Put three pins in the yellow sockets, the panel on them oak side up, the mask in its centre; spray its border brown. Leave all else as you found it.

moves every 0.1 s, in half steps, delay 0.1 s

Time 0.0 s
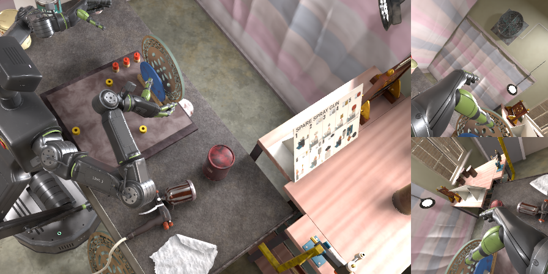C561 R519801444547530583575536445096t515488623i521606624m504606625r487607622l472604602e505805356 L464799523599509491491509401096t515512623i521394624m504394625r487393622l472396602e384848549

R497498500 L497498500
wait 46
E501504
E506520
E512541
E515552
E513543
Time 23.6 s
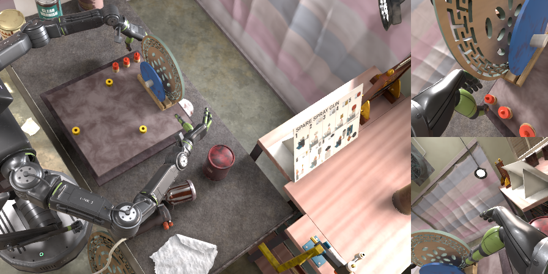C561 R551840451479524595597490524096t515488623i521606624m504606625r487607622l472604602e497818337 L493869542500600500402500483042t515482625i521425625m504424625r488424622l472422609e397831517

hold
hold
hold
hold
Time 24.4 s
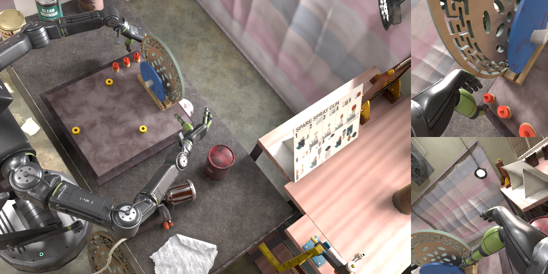C561 R551840451479524595596490524096t515488623i521606624m504606625r487607622l472604602e497818337 L493873543500600500402500483042t515482625i521425625m504424625r488424622l472422609e397832517

L497540498t500487500i500511500m500512500r500512500l500512500
L496528499i500511500m500512500r500511500l500512500
L496514499t501492498i500504499m500502499r500505500l500505500
Lt502483494i500508497m500503498r500503500l500503500
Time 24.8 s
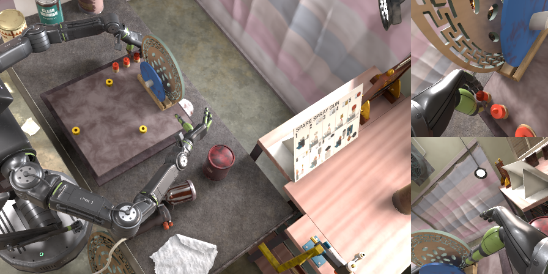C561 R551840451479524595597490524096t515488623i521606624m504606625r487607622l472604602e497818337 L493881543500600500402500482022t515471625i521434625m504435625r488435622l472433609e397836516

Lt503474490i499513496m500505498r500502500
Lt502478492i499513496
Lt501484495i499512497
Lt501482493i499514496m501507497r500501500
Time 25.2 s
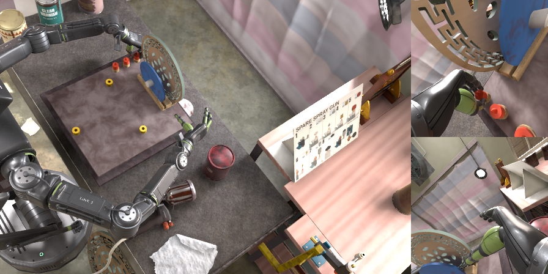C561 R551840450479524595597490524096t515488623i521606624m504606625r487607622l472604602e497818337 L493882542500600500402500482018t516467623i521434625m504434625r488438622l472435609e397837516

Lt502480492m501508497l500501500
Lt502477491i499516495m501509497r500502500l500502500
Lt502478492i500515496r500501500
hold
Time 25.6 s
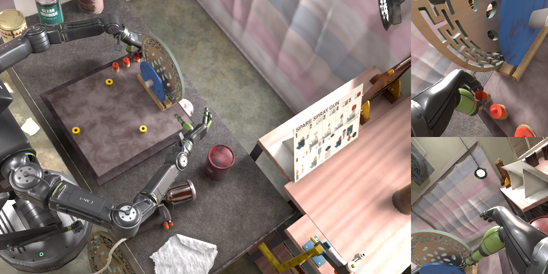C561 R551840451479524595597490524096t515488623i521606624m504606625r487607622l472604602e497818337 L493882543500600500402500482018t515467623i521434625m504435625r488439622l472437609e397837516

Lt502479493i499514496m500508498
Lt502481493i499513496m500507498
Lt502482494i499512496
Lt501484495i499511497m500506498
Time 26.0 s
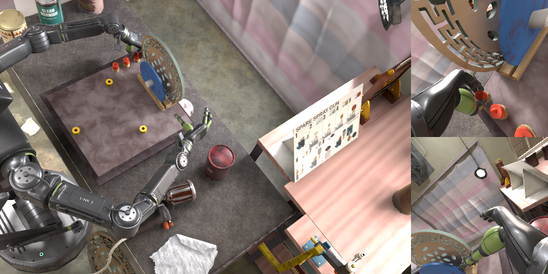C561 R551840451479524595596490524096t515488623i521606624m504606625r487607622l472604602e497818337 L493882542500600500402500482018t515468624i522435625m504435625r488439622l472437609e397837516

L497490500t501485495i499510497e502488501
L497472500t501486495
L494452505t501489497i499508498m501504499
L484440508t501492498i499506498
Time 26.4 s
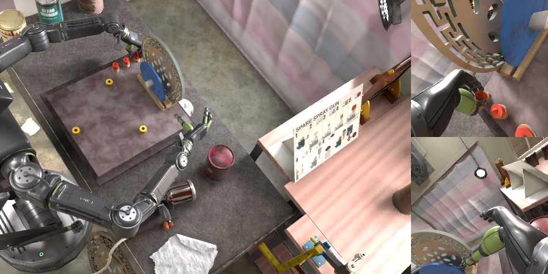C561 R551840451479524595597490524096t515488623i521606624m504606625r487607622l472604602e497818337 L493880543500600500402500483018t515468624i522435625m503435625r488439622l472437609e397835517

L467434508
L447432498t501490497
L432448474
L425472444t501487496i499508498m500504498
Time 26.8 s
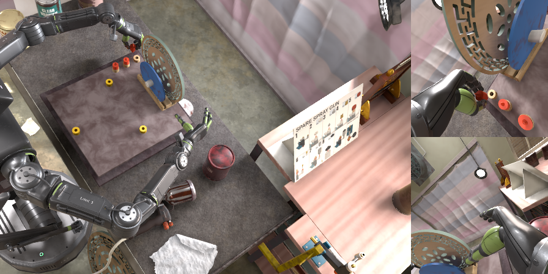C561 R551840451478524595596490524096t515488623i521606624m504606625r487607622l472604602e497818337 L487867544500600500402500482019t515469624i521435625m504435625r488439622l472437609e391831521

L431494418500504500500t502485496i499509498m500505498
L445500404500506500500t502483495i499511497m500506498e442510514
L456502395497506500500
L462504394497506500500i500511497
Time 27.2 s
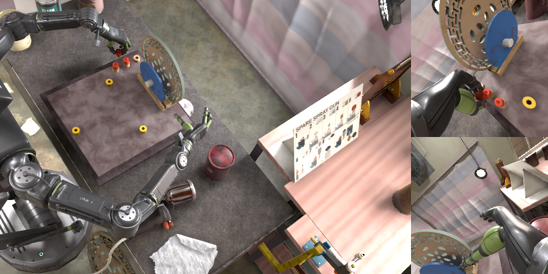C561 R551839451479524595596490524096t515488623i521606624m504606625r487607622l472604602e497818337 L473863528501600501401501485018t515468624i521435625m504435625r488439622l472438609e375833526

L468518409499506502500t501485495i500510497
L476538429499506502500
L484544458t501487496i499509497m501505498
L492540484t501490497i499508498
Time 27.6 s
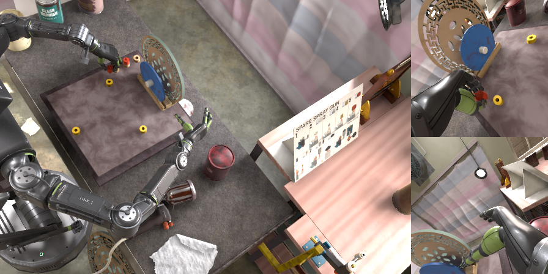C561 R551840450479524595596490524096t515488623i521606624m504606625r487607622l472604602e497818337 L467868509500600500401500489018t515468624i521435625m504435625r488439622l472438609e370837526

L497526498t501492498i499506498m501504498
L497512500
hold
Lt501489497m500503499
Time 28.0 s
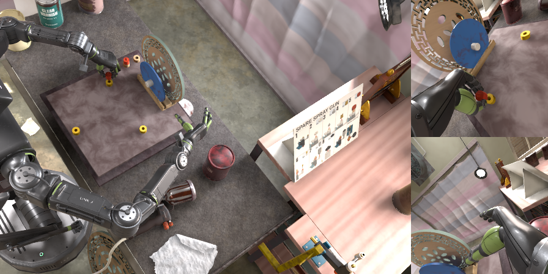C561 R551840451479524595597490524096t515488623i521606624m504606625r487607622l472604602e497818337 L466874507500600500401500489019t515469624i521435625m504435625r488439622l472438609e369840526

Lt501488496i500507498
hold
Lm500504499
hold
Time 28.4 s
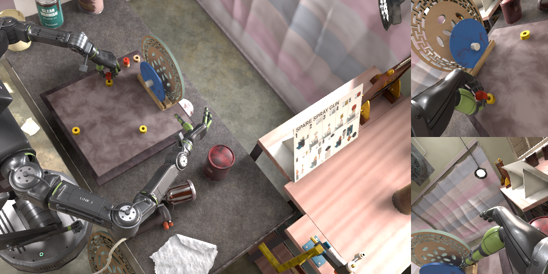C561 R551840451479524595596490524096t515488623i521606624m504606625r487607622l472604602e497818337 L466874507500600500401500489019t515469624i521435625m504435625r488439622l472438609e369840526

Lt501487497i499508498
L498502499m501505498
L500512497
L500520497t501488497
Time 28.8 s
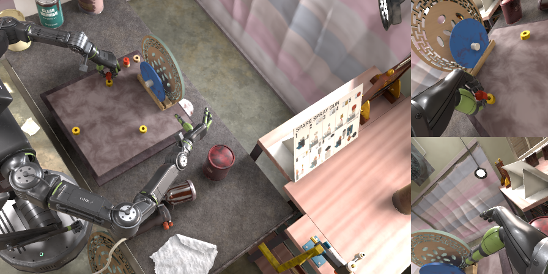C561 R551840451479524595597490524096t515488623i521606624m504606625r487607622l472604602e497818337 L466874507500600500401500489019t515469624i521435625m504435625r488439622l472438609e369840526

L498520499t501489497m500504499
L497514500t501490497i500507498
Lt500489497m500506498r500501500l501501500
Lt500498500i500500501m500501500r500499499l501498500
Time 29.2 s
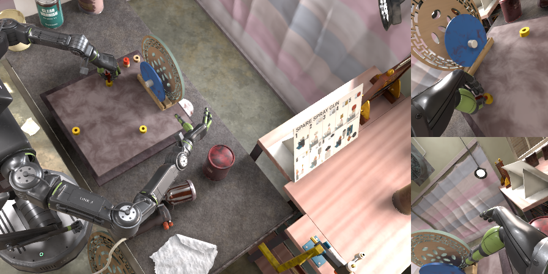C561 R551840451479524595597490524096t515488623i521606624m504606625r487607622l472604602e497818337 L466878507500600499401500489007t516461622i521441623m504438624r488439622l472438609e369842525

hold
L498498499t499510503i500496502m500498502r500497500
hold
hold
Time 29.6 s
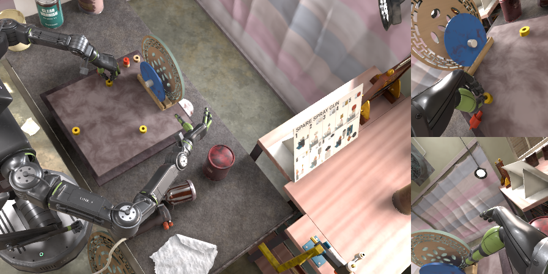C561 R551840451479524595597490524096t515488623i521606624m504606625r487607622l472604602e497818337 L466878507500600499401500489007t516461623i521440625m504438625r488438621l473436609e368842525

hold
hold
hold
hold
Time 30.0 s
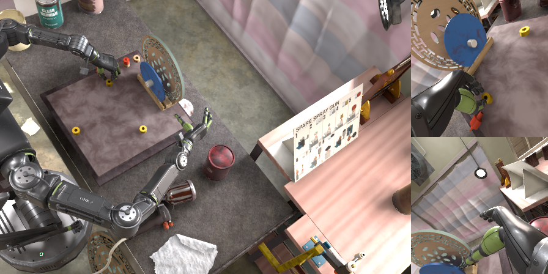C561 R551840451479524595597490524096t515488623i521606624m504606625r487607622l472604602e497818337 L466879507500600499401500489016t515468624i521438625m504437626r488437621l473436609e369842525

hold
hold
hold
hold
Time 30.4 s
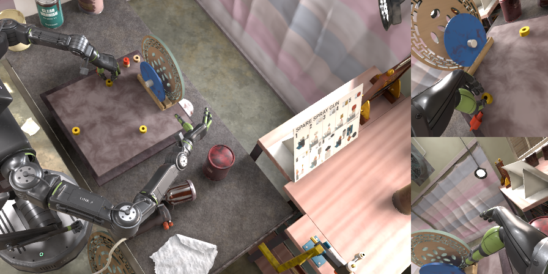C561 R551840451479524595597490524096t515488623i521606624m504606625r487607622l472604602e497818337 L466879507500600499401500489016t515468624i521438625m504437626r488437621l473436609e369842525

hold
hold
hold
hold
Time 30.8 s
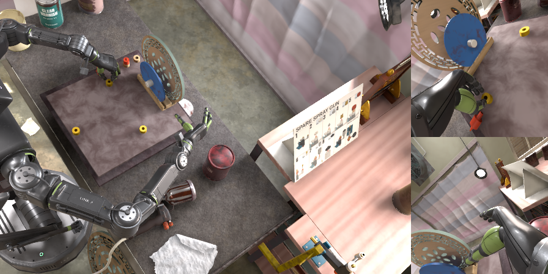C561 R551840451479524595597490524096t515488623i521606624m504606625r487607622l472604602e497818337 L466879507500600499401500489016t515468624i521438625m504437626r488437621l473436609e369842525

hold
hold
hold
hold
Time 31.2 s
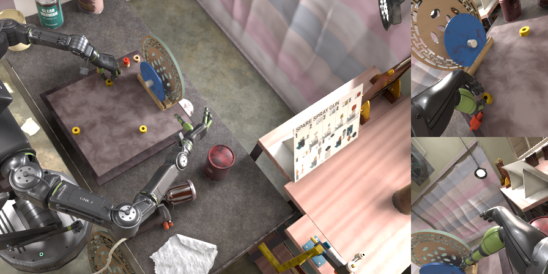C561 R551840451479524595597490524096t515488623i521606624m504606625r487607622l472604602e497818337 L466879507500600499401500489016t515468624i521438625m504437626r488437621l473436609e369842525

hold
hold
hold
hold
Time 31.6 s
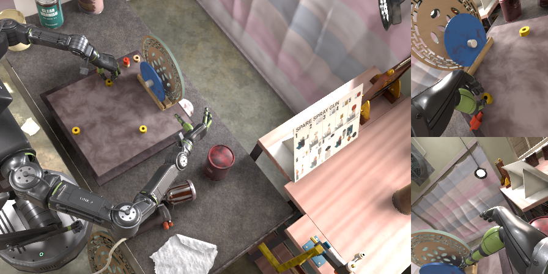C561 R551840451479524595597490524096t515488623i521606624m504606625r487607622l472604602e497818337 L466879507500600499401500489016t515468624i521438625m504437626r488437621l473436609e369842525

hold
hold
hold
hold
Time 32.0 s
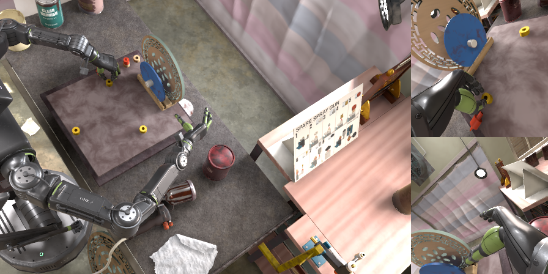C561 R551840451479524595597490524096t515488623i521606624m504606625r487607622l472604602e497818337 L466879507500600499401500489016t515468624i521438625m504437626r488437621l473436609e369842525

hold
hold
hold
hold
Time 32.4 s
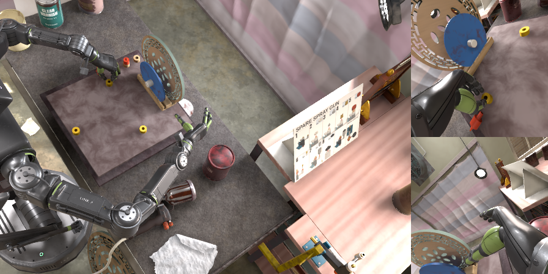C561 R551840451479524595597490524096t515488623i521606624m504606625r487607622l472604602e497818337 L466879507500600499401500489016t515468624i521438625m504437626r488437621l473436609e369842525

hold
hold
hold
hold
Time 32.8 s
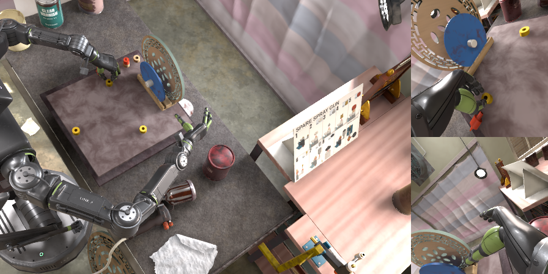C561 R551840451479524595597490524096t515488623i521606624m504606625r487607622l472604602e497818337 L466879507500600499401500489016t515468624i521438625m504437626r488437621l473436609e369842525

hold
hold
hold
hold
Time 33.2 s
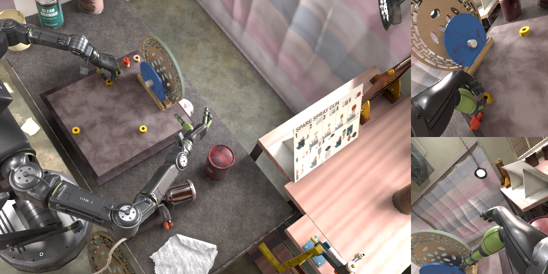C561 R551840451479524595597490524096t515488623i521606624m504606625r487607622l472604602e497818337 L466879507500600499401500489016t515468624i521438625m504437626r488437621l473436609e369842525

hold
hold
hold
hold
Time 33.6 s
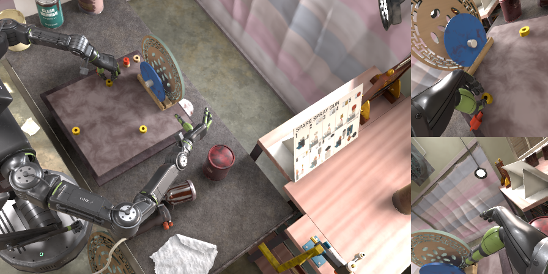C561 R551840451479524595597490524096t515488623i521606624m504606625r487607622l472604602e497818337 L466879507500600499401500489016t515468624i521438625m504437626r488437621l473436609e369842525

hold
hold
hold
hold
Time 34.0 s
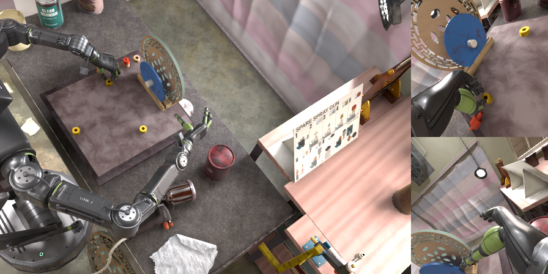C561 R551840451479524595597490524096t515488623i521606624m504606625r487607622l472604602e497818337 L466879507500600499401500489016t515468624i521438625m504437626r488437621l473436609e369842525

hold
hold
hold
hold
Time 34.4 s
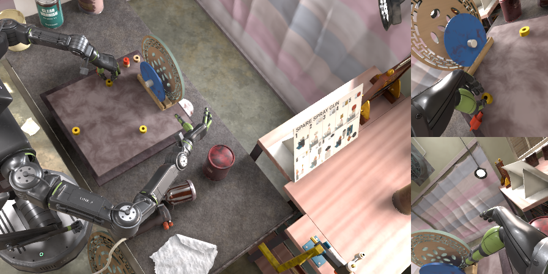C561 R551840451479524595597490524096t515488623i521606624m504606625r487607622l472604602e497818337 L466879507500600499401500489016t515468624i521438625m504437626r488437621l473436609e369842525

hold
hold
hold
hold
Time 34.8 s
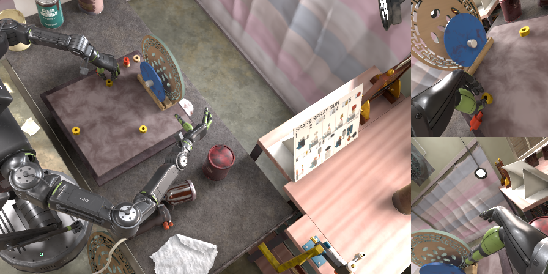C561 R551840451479524595597490524096t515488623i521606624m504606625r487607622l472604602e497818337 L466879507500600499401500489016t515468624i521438625m504437626r488437621l473436609e369842525

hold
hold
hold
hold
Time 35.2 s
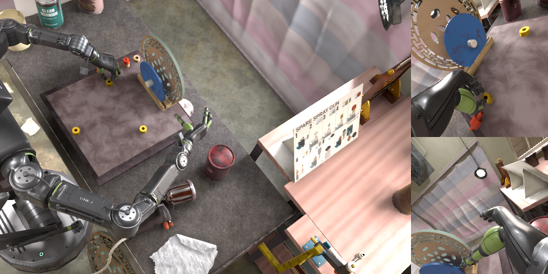C561 R551840451479524595597490524096t515488623i521606624m504606625r487607622l472604602e497818337 L466879507500600499401500489016t515468624i521438625m504437626r488437621l473436609e369842525

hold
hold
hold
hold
